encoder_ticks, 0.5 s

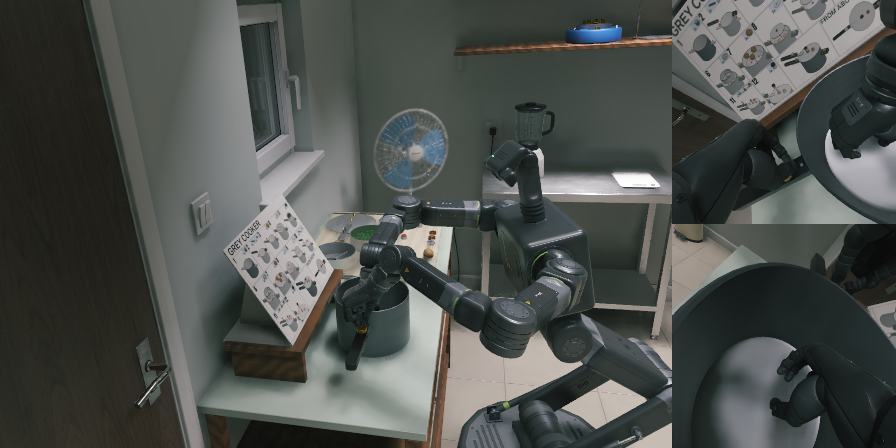R joints 107 11 -96 80 92 -57 10, 544 84 23, -7 -11 -99, 49 86 -13, 34, tips 15 23 124, 24 74 126, 6 71 125, -10 41 66, -21 39 60. L joints 112 52 -85 102 76 -73 41, 578 206 137, 0 0 -100, -98 21 0, 0, tips 21 -41 123, 17 -54 125, 6 -43 72, -10 -40 64, -21 -39 58. Torso joints 157. Base. Camera 605 1409 911, 1 -93 -38, -100 2 -7
3262,2169,953,2953,3089,1403,2160,34,15,23,124,24,74,126,6,71,125,-10,41,66,-21,39,60,3327,2634,1081,3214,2911,1221,2517,0,21,-41,123,17,-54,125,6,-43,72,-10,-40,64,-21,-39,58,157,0,0,2048

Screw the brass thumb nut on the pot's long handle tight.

3252,2156,934,2939,3085,1388,2159,40,15,23,124,25,84,127,6,70,125,-10,41,66,-21,39,60,3305,2654,1107,3180,2989,1265,2328,0,19,-66,112,22,-28,112,6,-43,72,-10,-40,63,-21,-39,58,155,0,0,2048
